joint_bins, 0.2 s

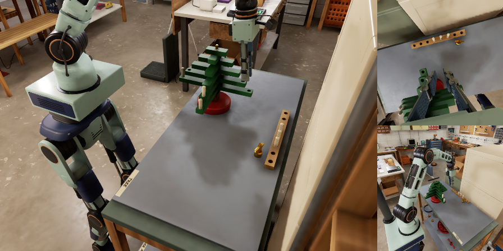R joints -25 30 -3 83 -2 59 22, 568 215 240, 13 0 -99, 2 -100 0, 23. Torso joints 438. Base. Camera 750 -615 707, -33 69 -64, 91 42 -1

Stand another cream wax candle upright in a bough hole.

134 153 128 101 130 129 122 42 128 128 128 128
